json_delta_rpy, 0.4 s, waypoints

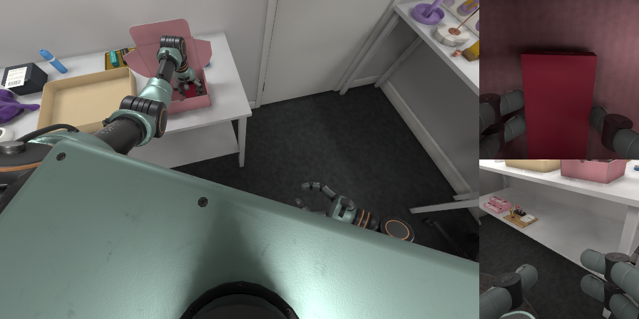R 278 -147 96, 24 91 -35, 97 -26 0, 35, tips 0 -26 146, 12 25 147, -12 25 147. L 626 420 21, 8 4 -100, -50 87 0, 49, tips 0 32 145, 12 -34 146, -12 -33 147. Base. Head 17 68. Camera 108 17 680, 36 11 -93, 29 -96 0

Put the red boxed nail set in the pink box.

{"right": {"position": {"x": 0.2, "y": -0.1, "z": -0.1}, "thumb": {"thumb_x": 0.0, "thumb_y": -0.3, "thumb_z": 0.1}, "index": {"index_x": 0.0, "index_y": 0.1, "index_z": 0.1}, "middle": {"middle_x": 0.0, "middle_y": 0.1, "middle_z": 0.1}}, "left": {"position": {"x": 0.3, "y": 0.1, "z": -0.2}, "grip": 0.47, "thumb": {"thumb_x": 0.0, "thumb_y": 5.9, "thumb_z": -0.1}, "index": {"index_x": 0.0, "index_y": -5.0, "index_z": 0.0}, "middle": {"middle_x": 0.0, "middle_y": -5.0, "middle_z": 0.0}}, "base": {"forward": 0.0, "left": -0.1, "turn_left": 0.0}}
